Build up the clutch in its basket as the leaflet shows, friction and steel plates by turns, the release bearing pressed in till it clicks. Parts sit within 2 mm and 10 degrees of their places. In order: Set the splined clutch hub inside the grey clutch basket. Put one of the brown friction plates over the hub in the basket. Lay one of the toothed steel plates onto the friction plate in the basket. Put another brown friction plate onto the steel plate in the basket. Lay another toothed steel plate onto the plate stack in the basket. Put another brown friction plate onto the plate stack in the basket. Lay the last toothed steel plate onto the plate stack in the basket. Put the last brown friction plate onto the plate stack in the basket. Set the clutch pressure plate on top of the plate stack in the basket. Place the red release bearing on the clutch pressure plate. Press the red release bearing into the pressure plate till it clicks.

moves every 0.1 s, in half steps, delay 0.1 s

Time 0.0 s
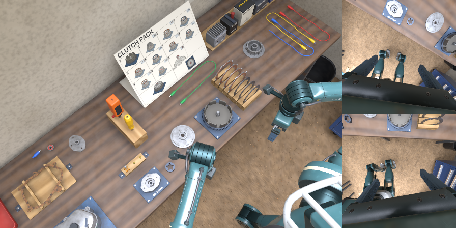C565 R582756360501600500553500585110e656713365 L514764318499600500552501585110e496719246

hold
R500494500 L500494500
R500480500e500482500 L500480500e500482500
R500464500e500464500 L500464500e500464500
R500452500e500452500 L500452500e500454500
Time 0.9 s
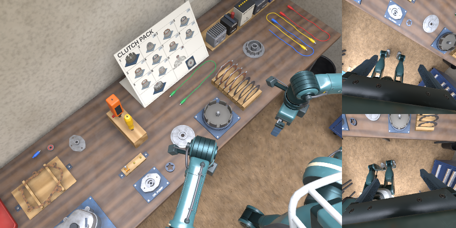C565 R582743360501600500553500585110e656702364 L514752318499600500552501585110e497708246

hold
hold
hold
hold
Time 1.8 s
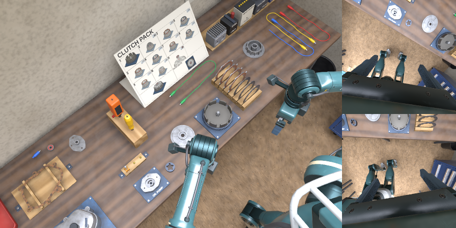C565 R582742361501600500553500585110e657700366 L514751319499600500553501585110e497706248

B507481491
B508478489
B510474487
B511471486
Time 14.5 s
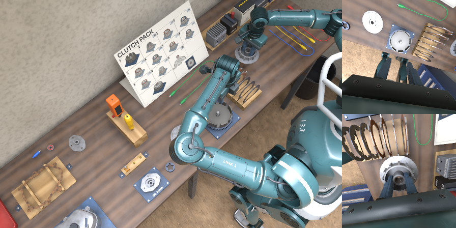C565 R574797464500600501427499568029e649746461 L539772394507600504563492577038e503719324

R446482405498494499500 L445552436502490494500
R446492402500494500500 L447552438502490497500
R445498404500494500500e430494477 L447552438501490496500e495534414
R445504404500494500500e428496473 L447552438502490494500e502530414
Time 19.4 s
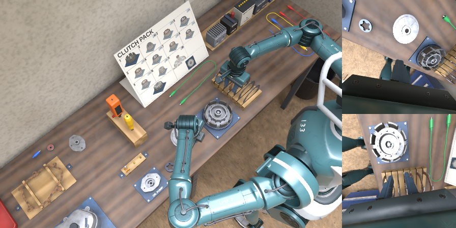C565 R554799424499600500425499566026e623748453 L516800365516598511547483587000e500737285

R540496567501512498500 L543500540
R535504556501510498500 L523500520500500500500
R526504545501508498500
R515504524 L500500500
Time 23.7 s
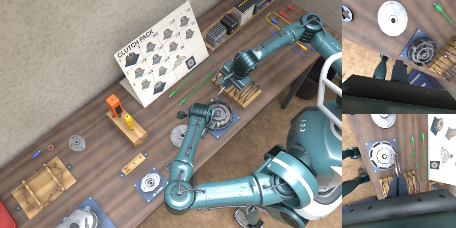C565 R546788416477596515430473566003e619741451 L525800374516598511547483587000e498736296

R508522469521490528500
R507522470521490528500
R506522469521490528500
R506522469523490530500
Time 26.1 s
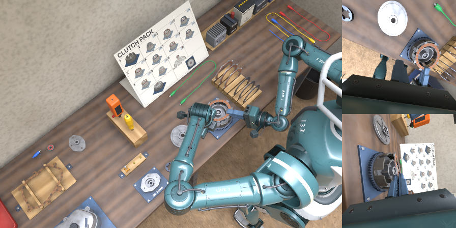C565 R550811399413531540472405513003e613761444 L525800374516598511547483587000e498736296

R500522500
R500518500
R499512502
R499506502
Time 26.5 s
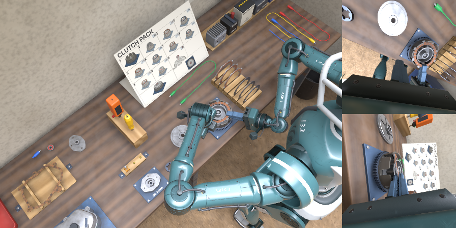C565 R550815399413531539472405513003e613764443 L525800374516598511547483587000e498736296

hold
hold
R500500500500500500510
R500500500500500500506
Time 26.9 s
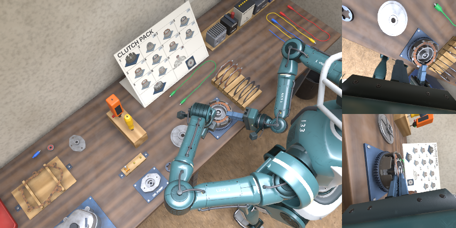C565 R550816399413531539472405513004e613764443 L525800374516598511547483587000e498736296

R500502500
hold
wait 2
R511498496
R527490488e515518504
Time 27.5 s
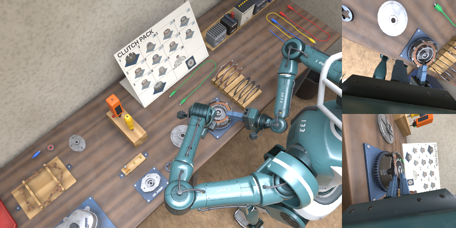C565 R550816399413531539472405513007e613764443 L525800374516598511547483587000e498736296

R534482485e525528506
R522474491e528526509
R500472500e521512508
R486480505
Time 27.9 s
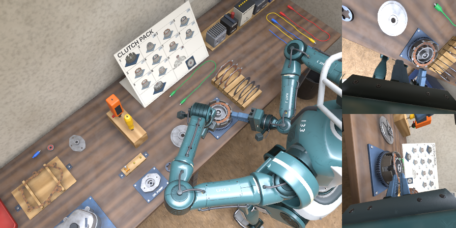C565 R555813397414531539471405513007e617768444 L526800374516598511547483587000e498736296

R482490507
R480500510
R486510509
R492518504
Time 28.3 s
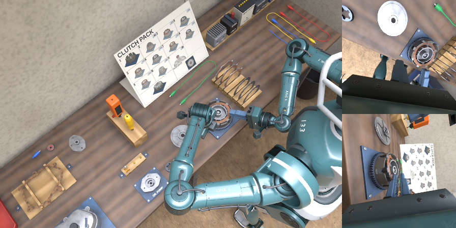C565 R552810398414531539471405513007e618768445 L525800374516598511547483587000e498736296

R499522502
R501522498
R500516500
hold
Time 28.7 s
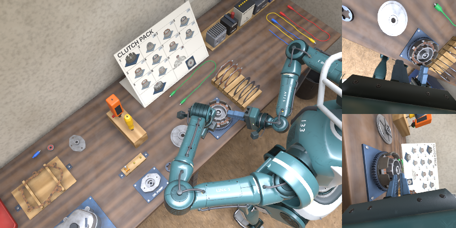C565 R551814399414531539471405513007e619770445 L525800374516598511547483587000e498736296

R501498498
R504488498
R511484496
R522486491
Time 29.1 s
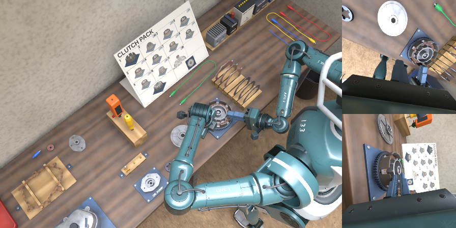C565 R551814398413531539472405513007e619770445 L525800374516598511547483587000e498736296

R526482489495502496509e500496503
R527472490488504489500e503484510
R524460495483504482500
R518452499477504478500
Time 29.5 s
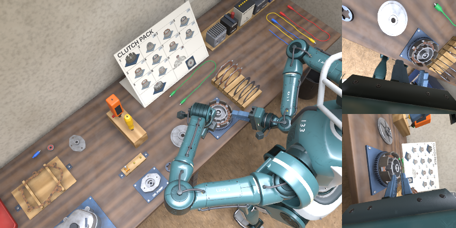C565 R556810397415536539468407517017e619769446 L525800374516598511547483587000e498736296

R515452506474504475500
R514456511472504474500
R513466522472506474500
R512478537472506474500
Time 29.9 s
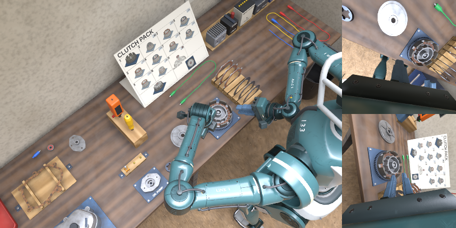C565 R559800398425557533454418534016e624762451 L525800374516598511547483587000e498736296

R513488550472504474500
R514492558472504474500
R513494560475506474500
R513494560475506474500
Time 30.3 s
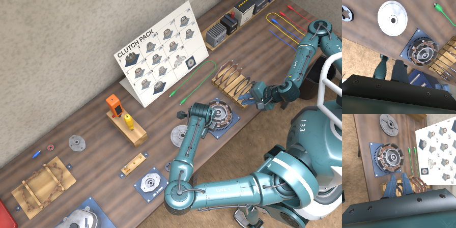C565 R562797407438575522441437551016e637755458 L525800374516598511547483587000e498736296

R513494560472506474500
R514496561472506474500e553476512
R518500559472504474500e542478507
R524506558472504474500
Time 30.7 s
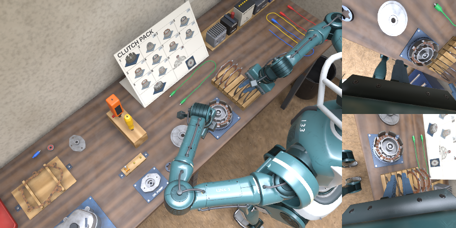C565 R565796420455589509434460564016e649749461 L525800374516598511547483587000e498736296

R528512559472506474500
R531516558472506474500
R528514553475504476500
R522510541482504481500
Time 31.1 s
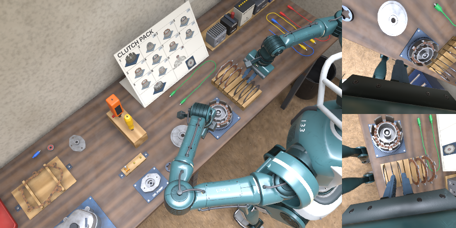C565 R571798432472596491432487572016e657748462 L525800374516598511547483587000e498736296

R514508525488502489500
R507504510
hold
hold
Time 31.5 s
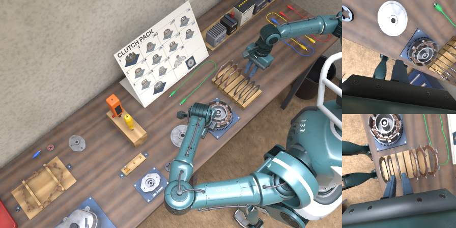C565 R574800438481596482432500573016e658749461 L525800374516598511547483587000e498736296

hold
R497512498
R494524495501502498500
R492536494
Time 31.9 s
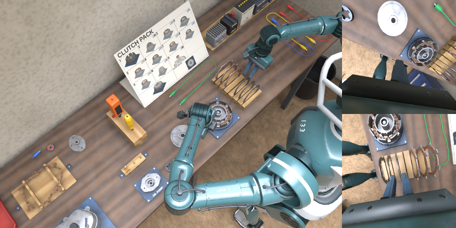C565 R574801438481597482432500574016e658749461 L525800374516598511547483587000e498736296

R492538494
R494532495
R495520496
R497510498
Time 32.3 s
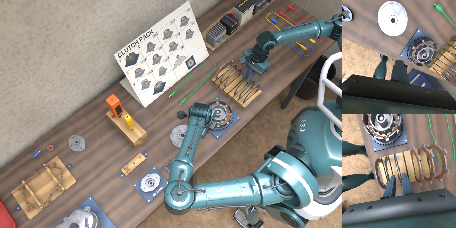C565 R572808437481597483433500574016e656752461 L525800374516598511547483587000e498736296

R498504499
hold
R500500500500500500484
hold
hold
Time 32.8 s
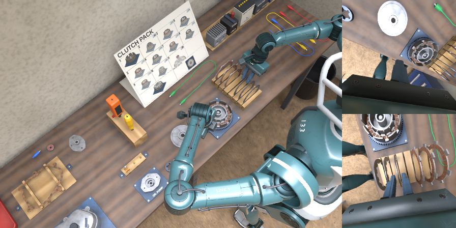C565 R572809437481597483433500574014e656753461 L525800374516598511547483587000e498736296

hold
R500496500
R500478500
R500458500
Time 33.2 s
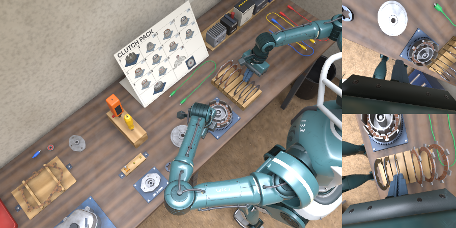C565 R572809437482597483433500574002e656753461 L525800374516598511547483587000e498736296

R500448500e502470504
R501450498 Le500496503
R501468498
hold
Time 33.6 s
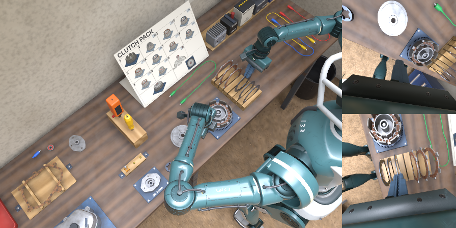C565 R572800437481597483433500574002e656748462 L525800374516598511547483587000e498736296

hold
R499500502
R498498499
R487486488
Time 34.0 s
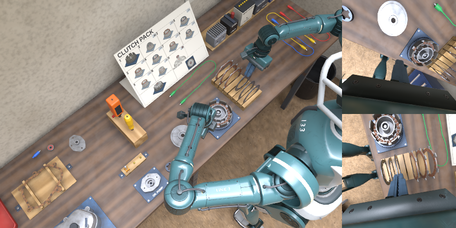C565 R572798437481597483433500574002e656747462 L525800374516598511547483587000e498736296

R472472474500498500500
R452460454502498504500
R441456438505498506500
R434466428510496510500
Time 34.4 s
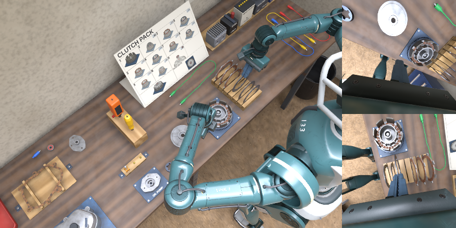C565 R566793432481597483432499574002e649745461 L525800374516598511547483587000e498736296

R437480428514496515500
R451496436520496520500
R470504450523496522500
R484510461525496526500
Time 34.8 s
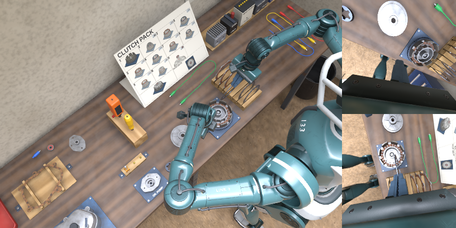C565 R554788417471596493431485571002e635743458 L525800374516598511547483587000e498736296

R493512470525496526500
R498516473527494528500
R498518476528494526500
R498518476528496526500
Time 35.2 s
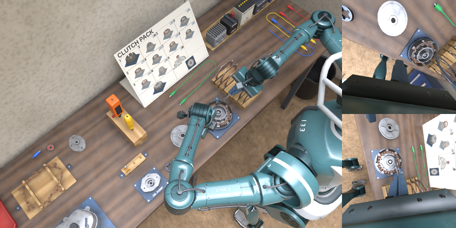C565 R551791410453588509434459563002e631743457 L525800374516598511547483587000e498736296

R498518476526496525500e474514488
R495520476528494526500e471518486
R495520476528494526500e468522483
R495520476527496528500e464524481
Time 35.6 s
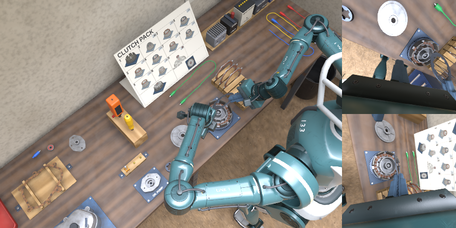C565 R551795405437574524442436550002e626747455 L525800374516598511547483587000e498736296

R496522479527496528500e466530479
R496524482528496526500
R498530486528496526500
R499538492527496528500
